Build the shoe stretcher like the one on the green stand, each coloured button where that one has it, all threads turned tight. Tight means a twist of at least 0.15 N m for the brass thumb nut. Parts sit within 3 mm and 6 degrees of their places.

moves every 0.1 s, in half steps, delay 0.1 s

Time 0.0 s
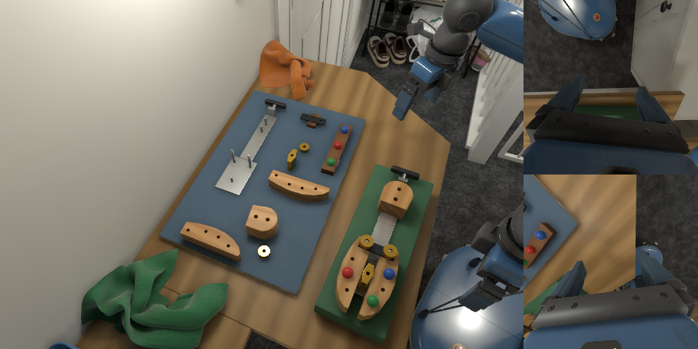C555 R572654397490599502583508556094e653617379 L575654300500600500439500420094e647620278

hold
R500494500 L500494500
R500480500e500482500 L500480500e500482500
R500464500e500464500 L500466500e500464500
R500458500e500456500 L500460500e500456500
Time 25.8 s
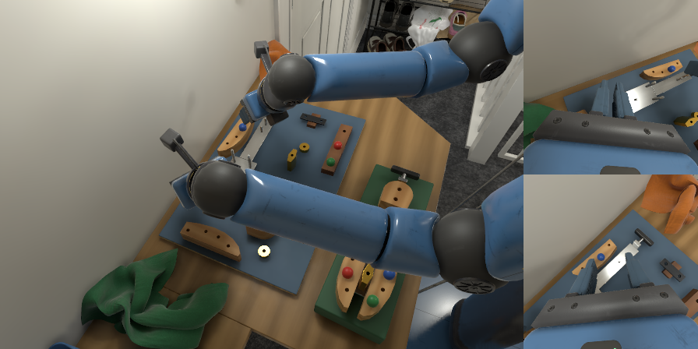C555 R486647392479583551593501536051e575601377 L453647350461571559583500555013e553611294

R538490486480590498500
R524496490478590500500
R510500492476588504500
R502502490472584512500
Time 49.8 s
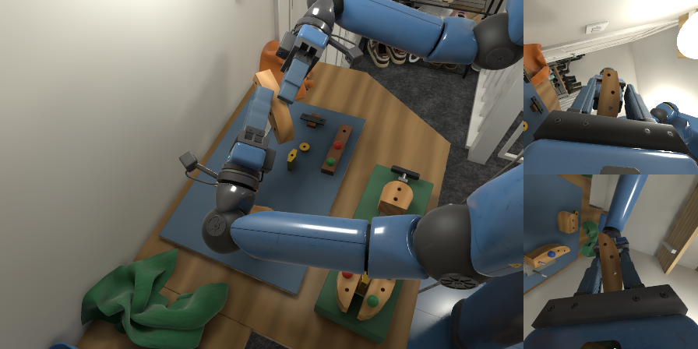C555 R497615365460528413527413460035e597611393 L488613366526467591527412460052e547609294

L484522440
L484520440
L484518446
L490514462
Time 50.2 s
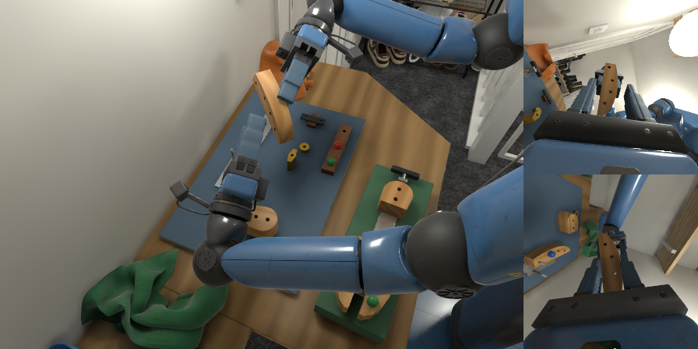C555 R497615365460528413527413460035e597611393 L485617353526466591527413460052e543607291

L496506484
hold
hold
hold
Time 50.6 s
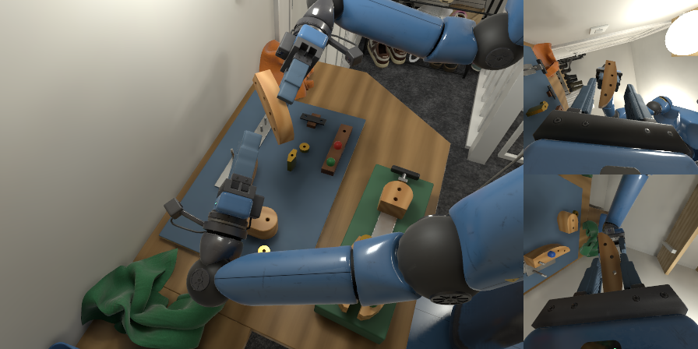C555 R497615365460528413527413460035e597611393 L484619349526466590527413460052e542607290

R502504500 L500504498
R500516500e502518500 L500516498e502518500
R500528500e500532500 L500528500e504534500
R500530500e500534500 L500530500e504536500
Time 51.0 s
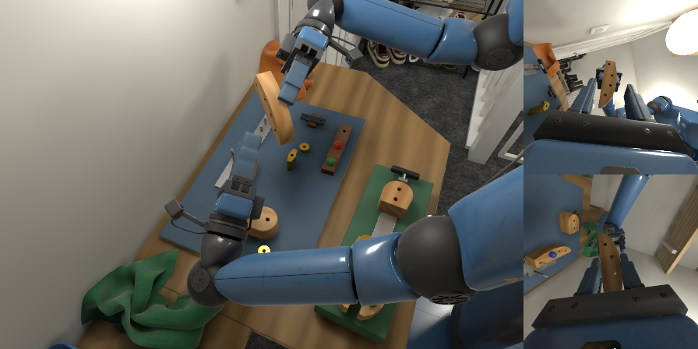C555 R497618365460528413527413459035e597614393 L484621349526467591527413460052e542610290

R500518500e500522500 L500518500e502522500
hold
L502500500
hold
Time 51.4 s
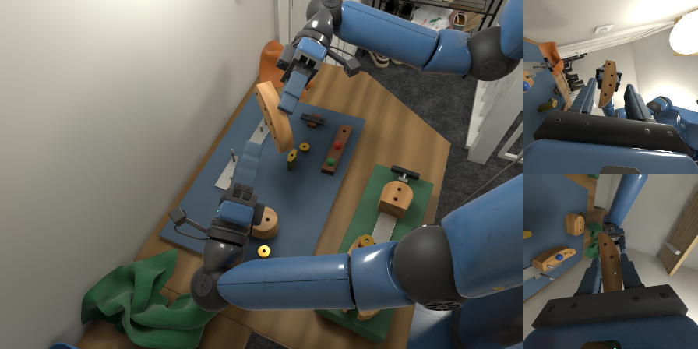C555 R497621365460528413527413460035e597617393 L484625349526467591527412460052e542613290

hold
hold
L498482502498498506500
L496468504494498514500
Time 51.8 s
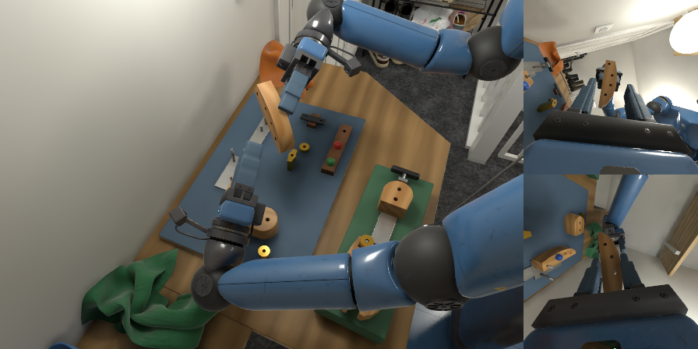C555 R497621365460528413527413460035e597617393 L484624349526467591527413460052e543614290

L496488506484496532500
L492520508472492552500
L486540502466492562500
L482548494464496562500
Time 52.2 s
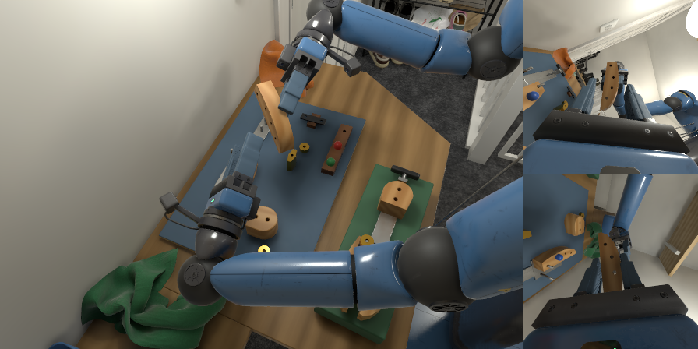C555 R497621365460528413527413460035e597617393 L482624351529490595555420475052e543614290

L478552486462498562500
R498500500500502498500 L472552478462500562500
R492502500498506486500 L466550466460504562500
R482504500494510470500 L460546456460506560500
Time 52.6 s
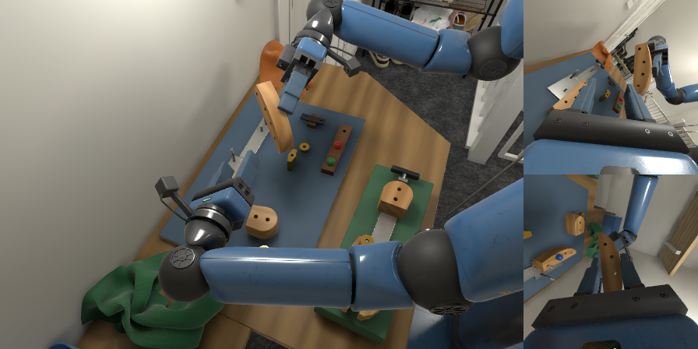C555 R497622365459529413524412459035e596617393 L476636347523530593587450494052e542613289

R468508500492516452500 L456542448458510558500
R458508500490522440500 L454536442458512556500
R454510500488528436500 L460526448466510544500
R454510500488532436500 L472516460474508530500
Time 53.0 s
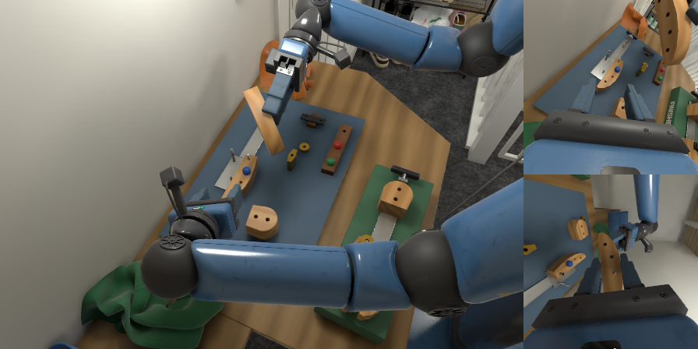C555 R489623365461538416484408466035e588614394 L467645335509563577599491496052e541613288

R454508500490534436500 L486506478486504516500
R454506500490534438500
R454508500488538440500
R456510498488540440500 L500500500
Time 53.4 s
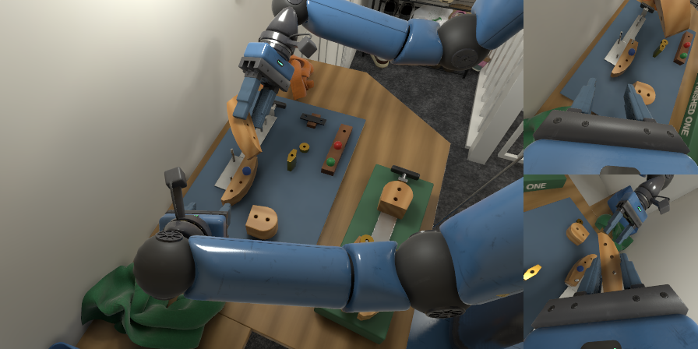C555 R479626365461550422435425484035e577609395 L464646331504570571600500494052e541613288

R456514496490542440500 L500500500500500500500
R454516498490544442490
R456524496490544444500
R460534496492544444500
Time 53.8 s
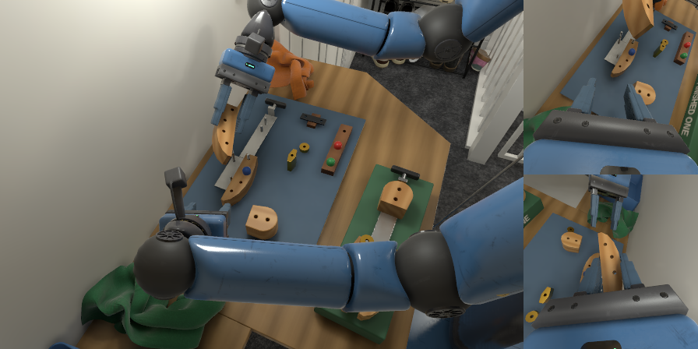C555 R468629364463561430409462515035e567602394 L464646331504571571600501494052e541613288

R470556498494540448500
R482574500494536454500
R492570500496522472500
R500552500498508490500
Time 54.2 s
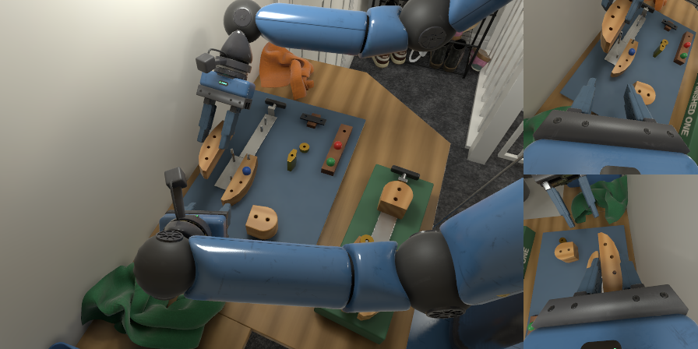C555 R462643364469570436409498542035e560596393 L464646331504570571600500494052e541613288

R502528500
hold
hold
hold
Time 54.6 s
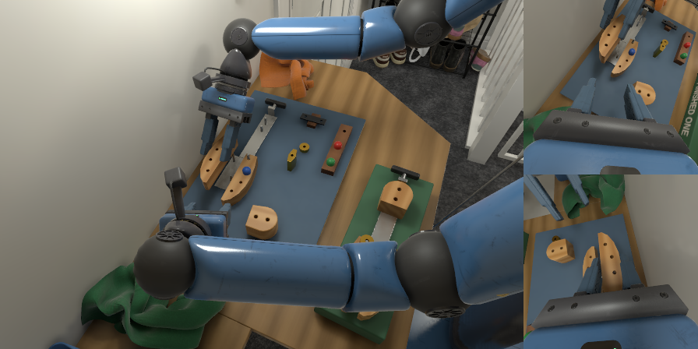C555 R462648364469570436410500543035e559596393 L464646331504570571600500494052e541613288

R502510500502498500500
R502518498
R502512498
hold
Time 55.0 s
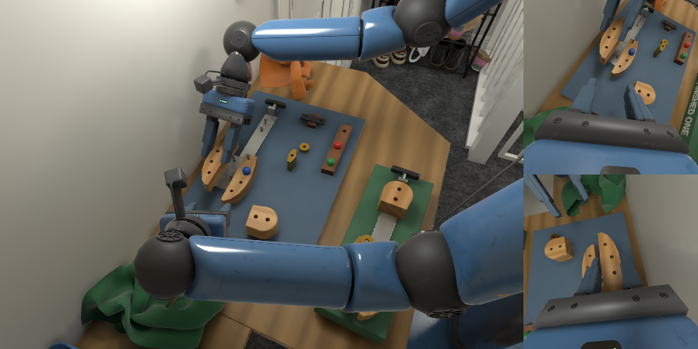C555 R463651364470571436410500543035e559595392 L464646331504570571600500494052e541613288

hold
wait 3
R502498502
hold
hold
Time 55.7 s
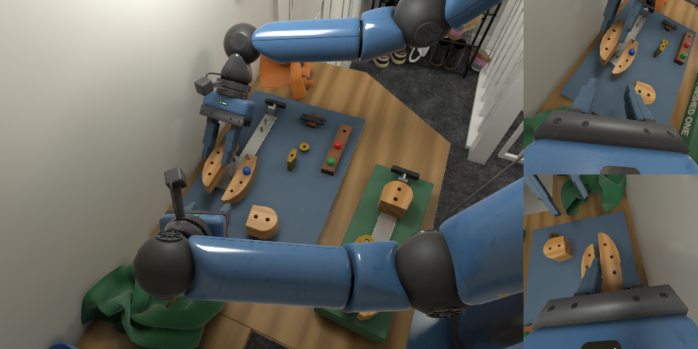C555 R463651364470571436410500543034e559596393 L464646331504570571600500494052e541613288

hold
R500504500
R500510500498500500500
R500514500
R500512500
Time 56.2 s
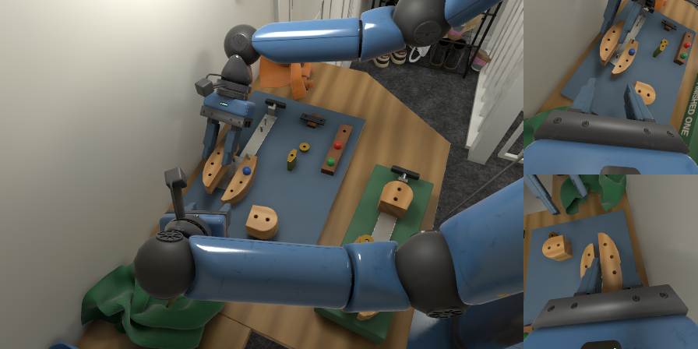C555 R463653364470570436410500543034e558595393 L464646331504570571600500494052e541613288

R500506500
hold
hold
R502512500
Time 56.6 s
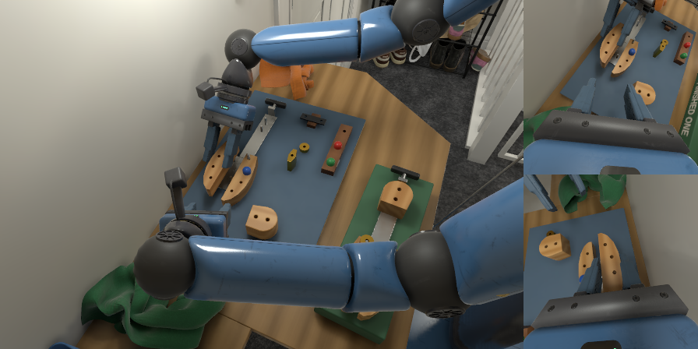C555 R463654364470570436410500543034e558594393 L464646331504570571600500494052e541613288

R502526500
R500530500
R500528500500502500510
R500516500500500500506
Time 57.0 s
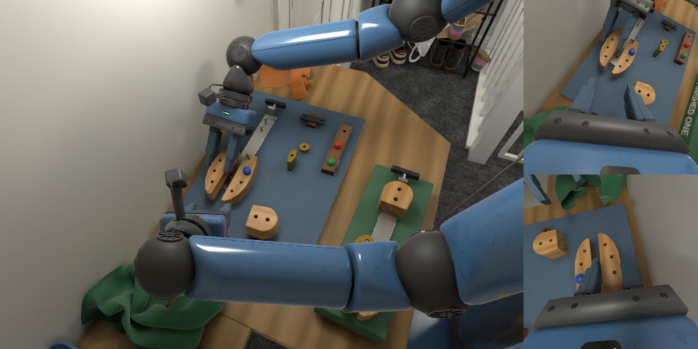C555 R463659364470570436410500543034e556592393 L464646331504570571600500494052e541613288

hold
R502502500
hold
hold
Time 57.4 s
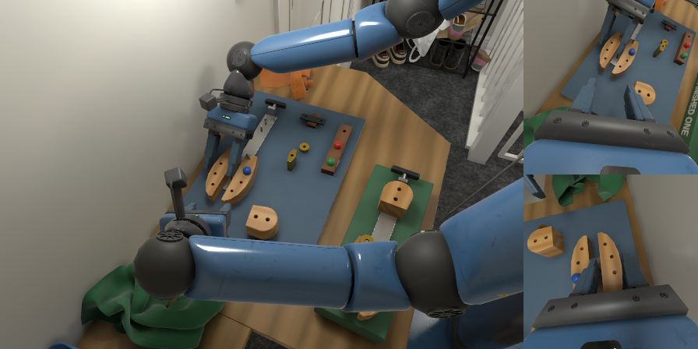C555 R463661364470570436410500543040e555591393 L464646331504570571600500494052e541613288

hold
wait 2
R500470500
R500440500
R502424500
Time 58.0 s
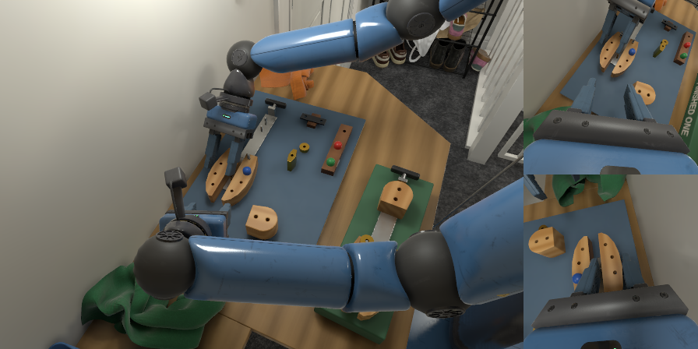C555 R462656364470570436410500543040e558594393 L464646331504570571600500494052e541613288

R502416498
R500412500
R502414498
R514418496
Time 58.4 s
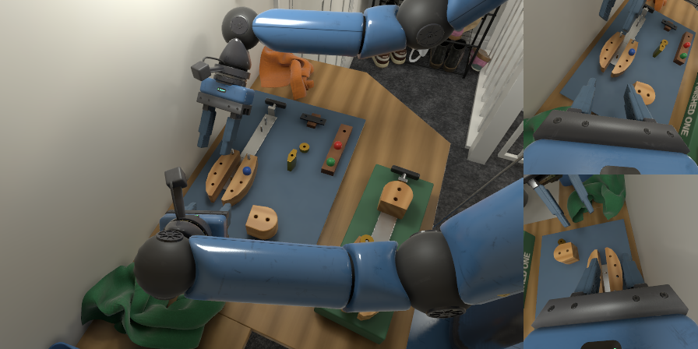C555 R463638364470570436410500543040e560597393 L464646331504570571600500494052e541613288

R532424492
R552438486500498500500
R568454484500490500494
R568480494502466498500
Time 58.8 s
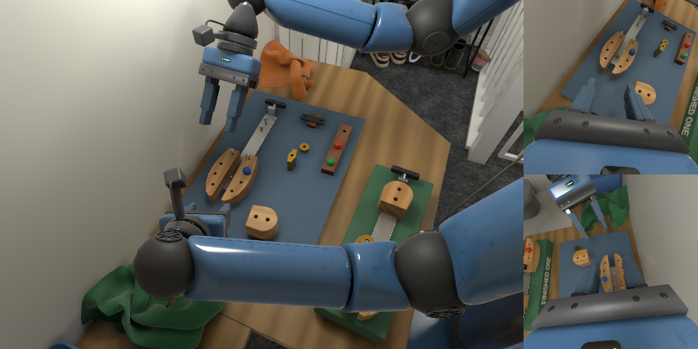C555 R471623361470571436409500541040e567602391 L464646331504570571600500494052e541613288

R560502508508442498500
R546516518516430502500
R534524526526426508500
R526526528536434526500
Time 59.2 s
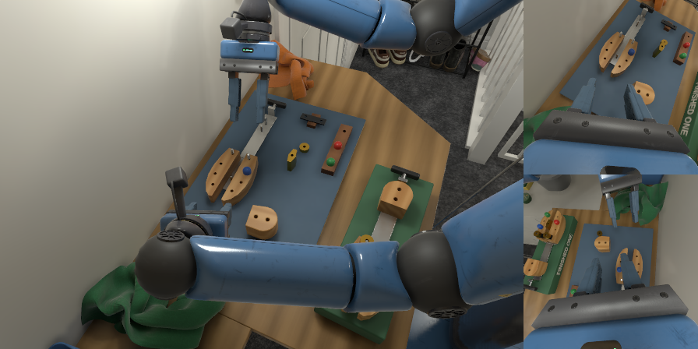C555 R483623364497577436400496500034e561597392 L464646331504570571600500494052e541613288

R522524528540446544500
R520520528544448548500
R518516528546444542500
R516518528546440534500
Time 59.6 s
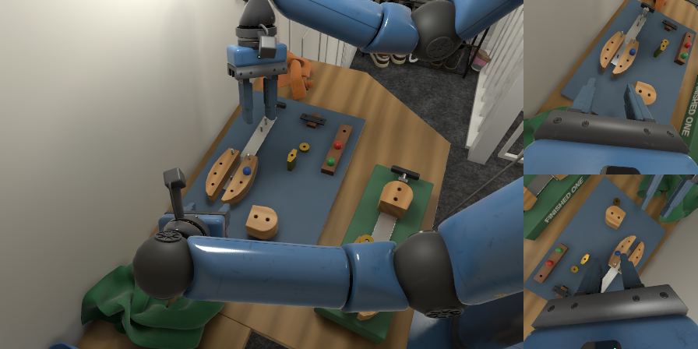C555 R488628370494593463415475453034e567603388 L464646331504570571600500494052e541613288

R514520528546438526500
R514518528544434520500
R518518526540428512500
R522518524532424506500
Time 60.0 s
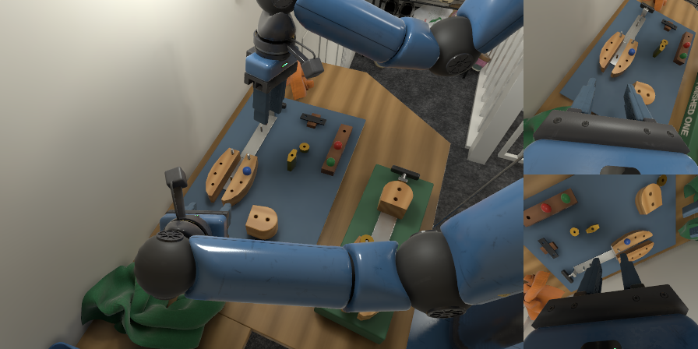C555 R491633376487599491454485413034e573607384 L464646331504570571600500494052e541613288

R524518524524420502500
R526520524514418500500
R526522522506416498500
R524520522502416498500
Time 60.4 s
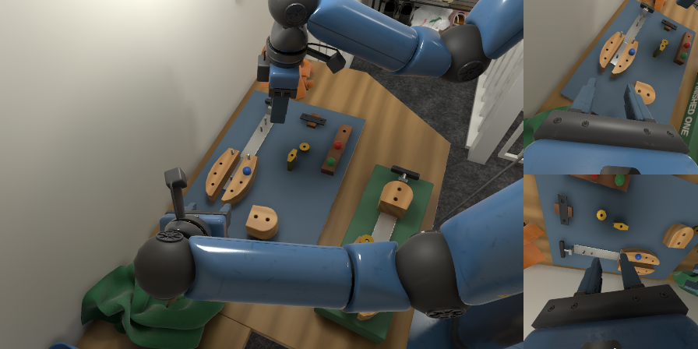C555 R497637381488599498513500401034e578610385 L464646331504570571600500494052e541613288

R524520522504418500500
R526520522512418498500
R526520524520418498500
R524518526528422494500
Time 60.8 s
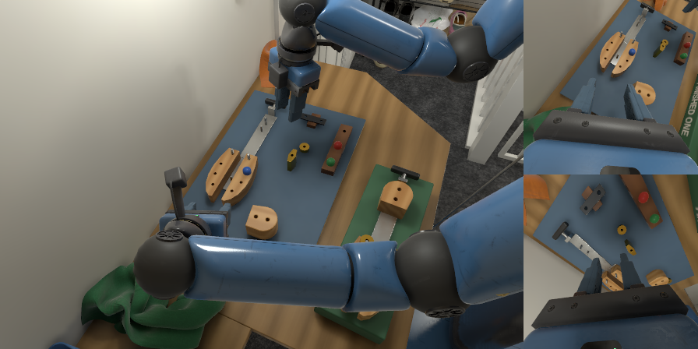C555 R502642387491600498569505428034e583612387 L464646331504570571600500494052e541613288

R524518528536426490500
R522516528542430484500
R522514528544432478500
R522514530546434480500
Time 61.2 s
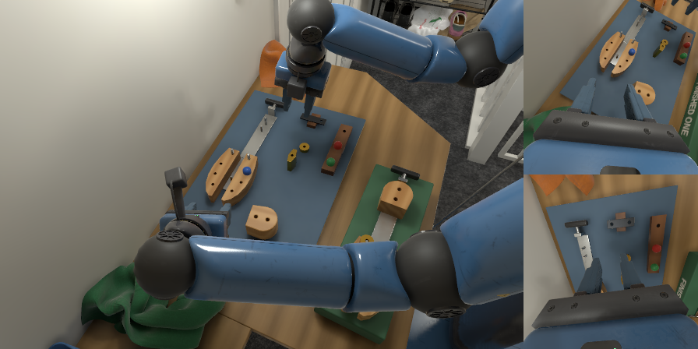C555 R507646393495598522597509478034e586614384 L464646331504570571600500494052e541613288

R520512530546434486500
R516512528544430496500
R512512526540428506500
R510514524534426514500
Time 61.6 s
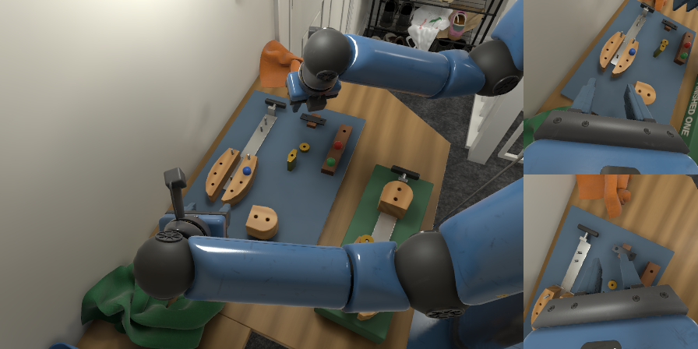C555 R511649399483586549595500532034e601618383 L464646331504570571600500494052e541613288

R510514520526422518500
R510516516518420516500
R512520514510424512500
R510530508504444508500
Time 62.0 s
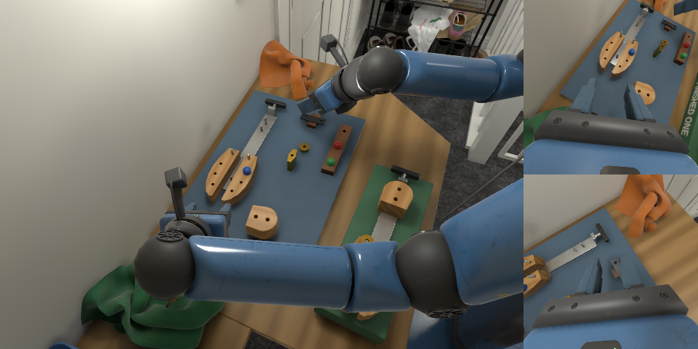C555 R513652403446573542561500580034e627621386 L464646331504570571600500494052e541613288

R506538502502470504500
R502528500500488502500
hold
hold
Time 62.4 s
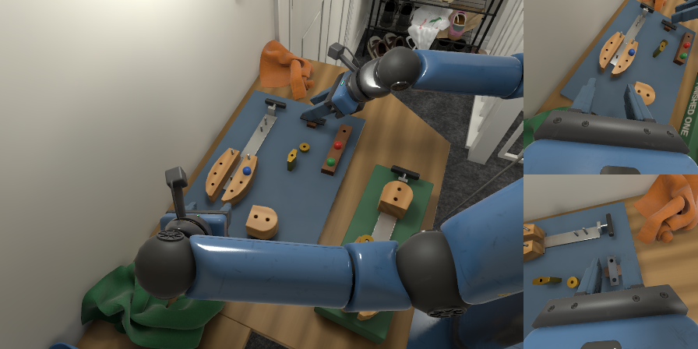C555 R514658404436571530543500590034e632620386 L464646331504570571600500494052e541613288

R500500500500500500500
R500502500
R502518502
R502532502
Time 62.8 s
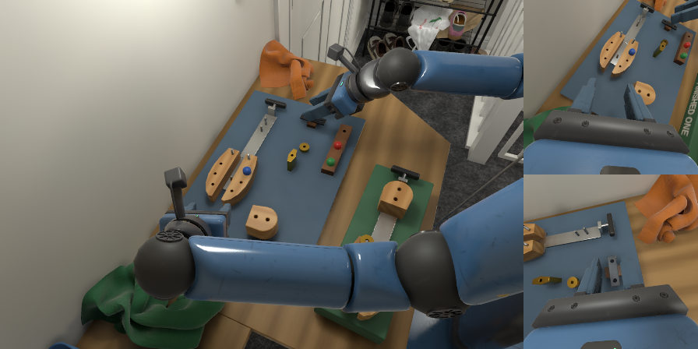C555 R514659404436571530542500591034e632620386 L464646331504570571600500494052e541613288

R500524500500498500500
hold
hold
R502500500500500500478
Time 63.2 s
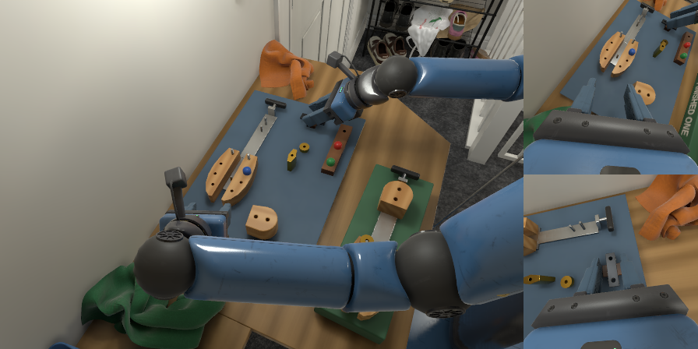C555 R514663404436571529542500591034e632620386 L464646331504570571600500494052e541613288

hold
hold
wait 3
R500498500
hold
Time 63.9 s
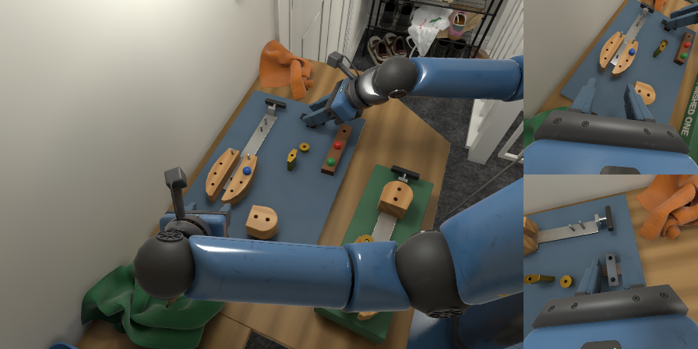C555 R514663404436571529542500591021e632620386 L464646331504570571600500494052e541613288

hold
hold
R500500500500500500495
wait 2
R494476496
R482456488
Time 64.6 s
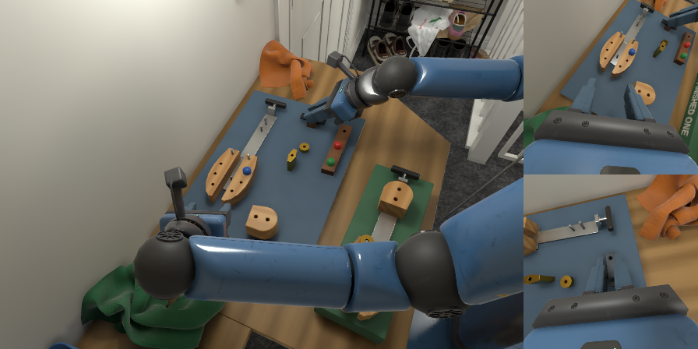C555 R514661404436571529542500591017e632620386 L464646331504570571600500494052e541613288

R454460466
R428472448500502500500
R414476438
R410476434500500500490
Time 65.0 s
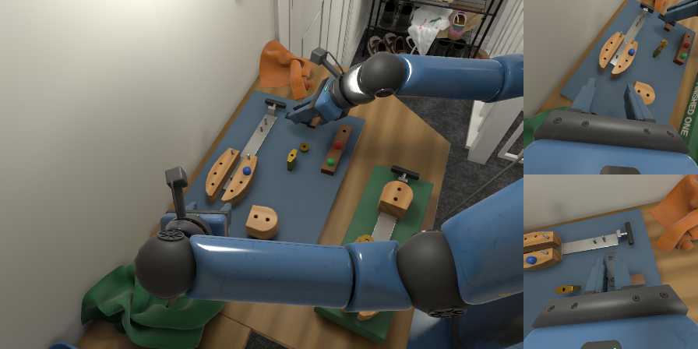C555 R500654394436571530543500590017e617621386 L464646331504571571600500494052e541613288

R412476434
R414476436
R416476438498500500500
R420480442
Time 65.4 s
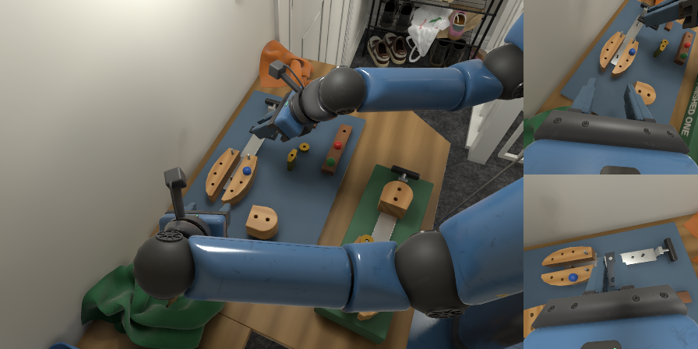C555 R480649380436571530543500590017e595617380 L464646331504570571600500494052e541613288

R444504458
R472524478500500500500
R492520492
R500506498
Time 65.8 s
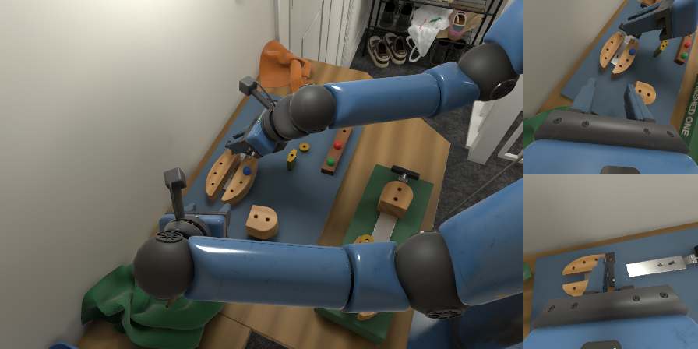C555 R472652374437571531543500590017e587613377 L464646331504570571600500494052e541613288

hold
hold
R500508500
R500516500500498500500
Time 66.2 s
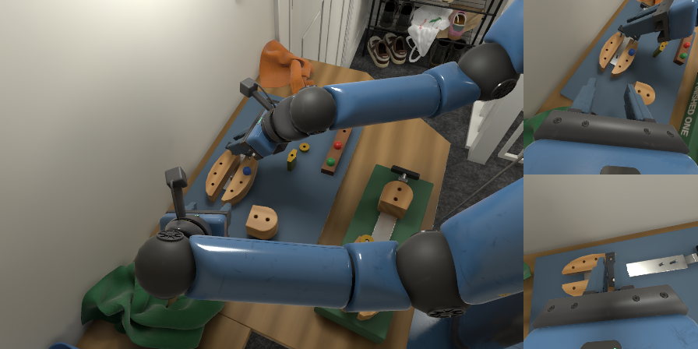C555 R472653374436571530543500590017e587613377 L464646331504570571600500494052e541613288

R500518502
R502516502
R502514500
R502514500
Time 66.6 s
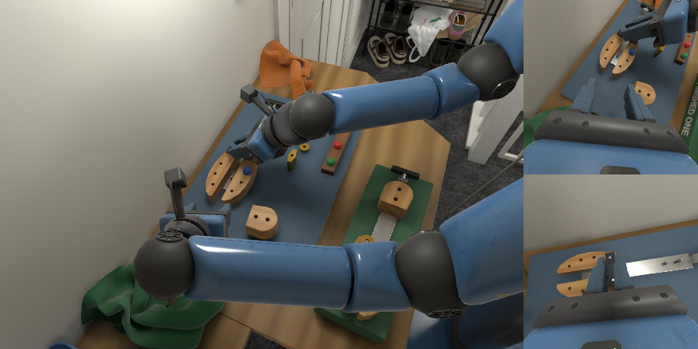C555 R472657374436571530542500591017e587613377 L464646331504570571600500494052e541613288

R500510500
hold
hold
R500502500500500500510
R500502500500500500507
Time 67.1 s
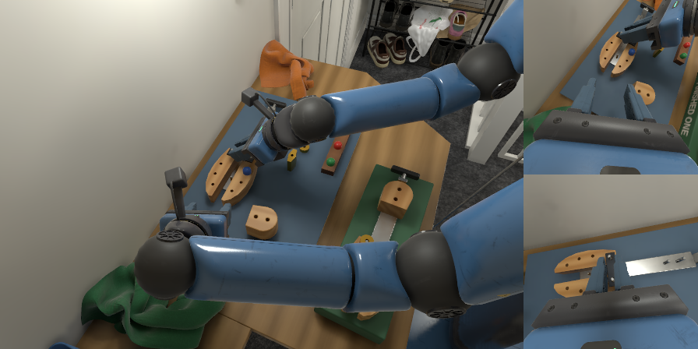C555 R472658374436571530542500591017e587613377 L464646331504570571600500494052e541613288

hold
hold
R500498500
hold
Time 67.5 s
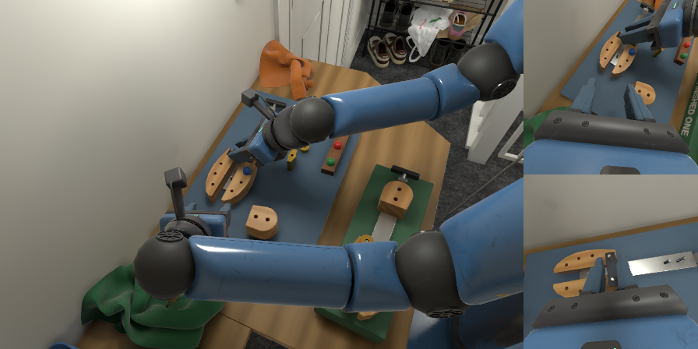C555 R472658374436571530542500591024e587613377 L464646331504570571600500494052e541613288

hold
hold
R502480502 L502506522500512500540
R506462508 L502514546500524500540
R522462530 L500520566500534500540
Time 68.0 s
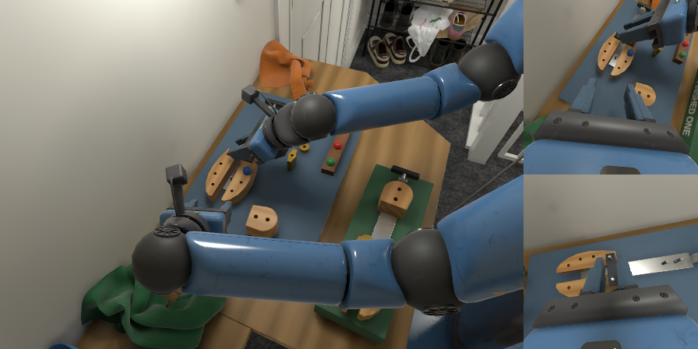C555 R473654374436571530542500591024e588614377 L464648336511570570599500485052e538611290

R540472552 L500524576500538500540
R550476564 L502520570500536502540
R550478564 L504514554500528502531
R542482552 L502506528500514500500
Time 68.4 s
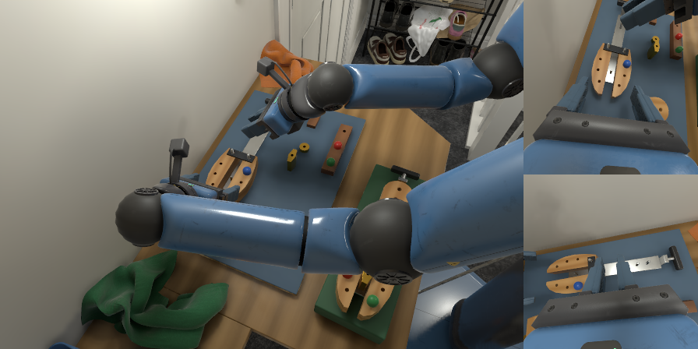C555 R483648387436571529542501591024e599618382 L464652351528570565591501460092e526604297

R532486536502500500500 L502502506500504500500
R518490518
hold
hold
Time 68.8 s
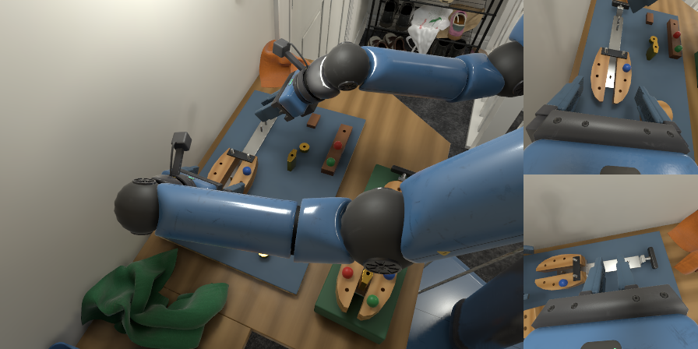C555 R487646392436571530542500591024e603619384 L465653352530570565591501458094e525603298

hold
hold
hold
L502514500498500500500
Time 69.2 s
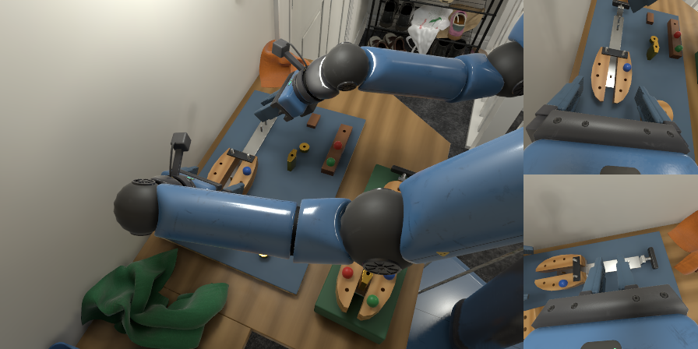C555 R487646392436571530542500591024e603619384 L465653352529570565591501458094e525603298

L502530502
R500500500 L500532502
L498528500
L500516500
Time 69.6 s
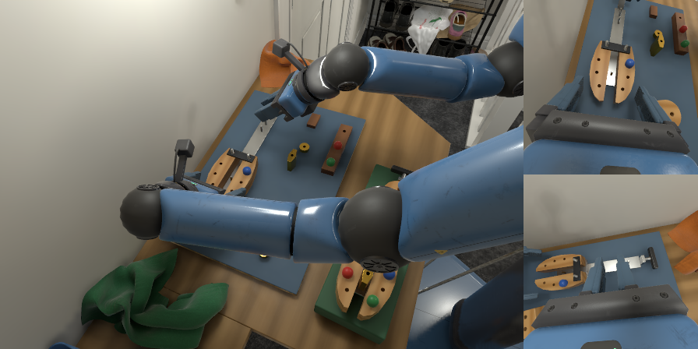C555 R487646392436571530542500591024e603619384 L465659352530571564591500458094e524602299

L500504500
hold
L500498498500500500476
hold
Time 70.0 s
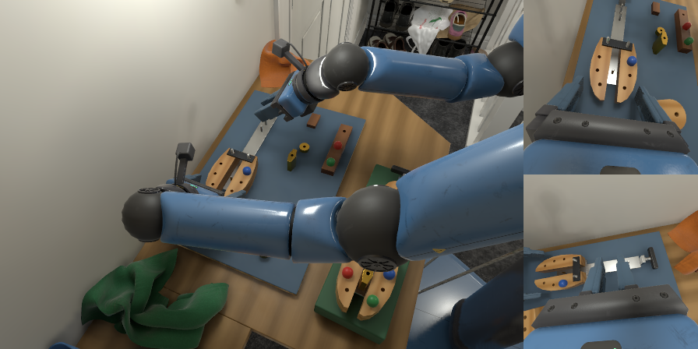C555 R487646392436571530542500591024e603619384 L465660352530571564591500458094e524602299

L500500500
hold
hold
hold
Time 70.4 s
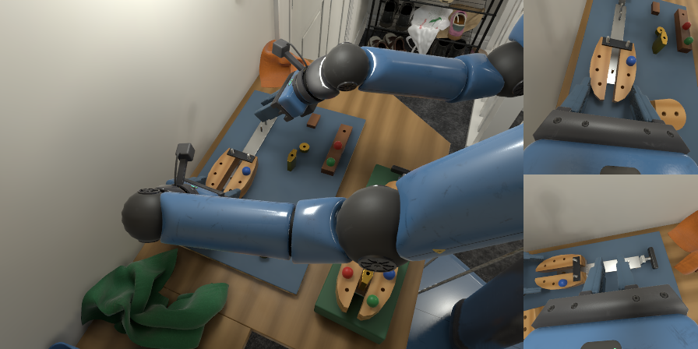C555 R487646392436571530542500591024e603619384 L465660352530571564591500458070e524602299

L502498500500500500514
hold
L500500500
hold
hold
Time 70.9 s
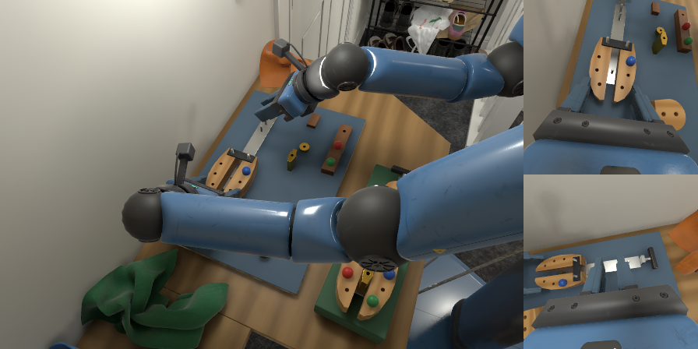C555 R487646392436571530542500591024e603619384 L465660352530571564591500458082e524602299

hold
hold
hold
R514506480500500500529 L504474496
R530516456 L508450486500496500500
